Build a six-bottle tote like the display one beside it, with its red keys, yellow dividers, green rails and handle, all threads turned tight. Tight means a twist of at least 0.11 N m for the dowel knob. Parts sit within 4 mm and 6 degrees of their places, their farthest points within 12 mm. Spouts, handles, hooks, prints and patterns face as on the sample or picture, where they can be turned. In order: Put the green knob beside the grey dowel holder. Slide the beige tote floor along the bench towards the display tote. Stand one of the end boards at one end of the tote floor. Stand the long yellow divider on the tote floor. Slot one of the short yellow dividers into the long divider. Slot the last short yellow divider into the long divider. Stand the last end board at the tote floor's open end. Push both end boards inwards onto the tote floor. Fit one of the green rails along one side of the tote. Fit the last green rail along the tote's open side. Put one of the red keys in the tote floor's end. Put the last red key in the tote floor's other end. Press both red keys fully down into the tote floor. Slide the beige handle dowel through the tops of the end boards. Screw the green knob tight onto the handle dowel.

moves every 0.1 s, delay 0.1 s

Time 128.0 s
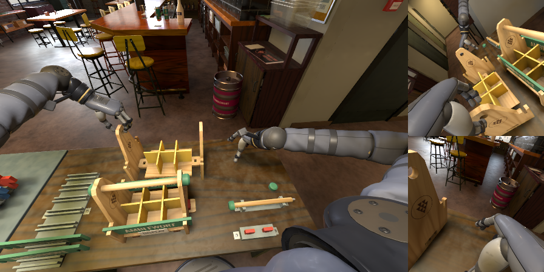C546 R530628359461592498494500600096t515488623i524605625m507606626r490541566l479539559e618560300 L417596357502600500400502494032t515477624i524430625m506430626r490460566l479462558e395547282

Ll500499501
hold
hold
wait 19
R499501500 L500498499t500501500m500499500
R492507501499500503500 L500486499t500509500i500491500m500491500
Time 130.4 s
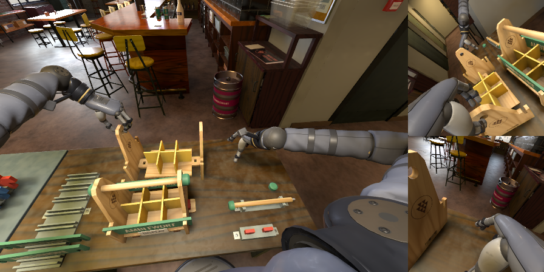C546 R530628359461592498494500600096t515488623i524605625m507606626r490541566l479539559e618560300 L417596357502600500400502494032t515477624i524430625m506430626r490459566l478461559e395547282

R484515503499501507500 L497474499500498499500t500517500i500483500m500483500
R477524504499501510500 L486474495497493497500t500524500i500476500m500476500
R473529504499502511500 L474482489495488495500t500525499i500474499m500474499
R469532504498502513500 L468490488494485493500t500521498i500481498m500480499e482496486
R468532504498502513500 L467496489493484493500
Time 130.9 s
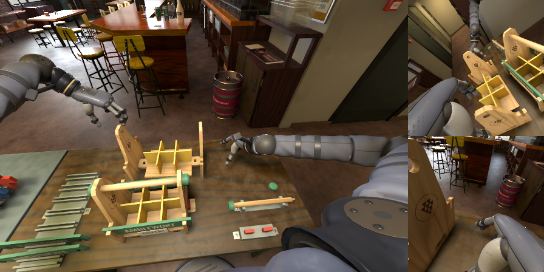C546 R520638361450586497495501600096t515488623i524605625m507606626r490541566l479539559e613568304 L411586355506600497401505484080t515500625i524405626m506405626r490459566l478461559e391544279

R471532503498502512500 L470500491493483493500
R475530503499503512500 L475503493493483493500t500501500
R481524502499503510500 L479507496493484493500
R486518500499502507500 L481510498493484494500
R492509500 L484514499493483494500
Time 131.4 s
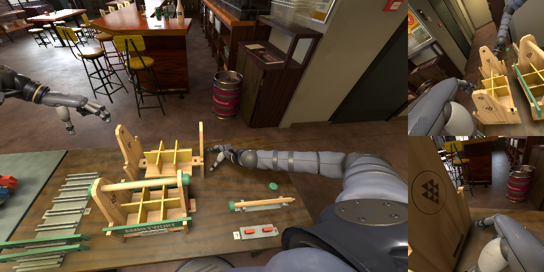C546 R506653362432573496499504600096t515488623i524605625m507606626r490541566l479539559e604586307 L397586350522597489412514454096t515513623i524395624m506394625r490459566l478461559e385546272

R497503500500500501500 L486516500494483493500
L490520502494484493500
L492523503493484493500
L496526504493483493500e494522492
L498529504494483494500e492525490
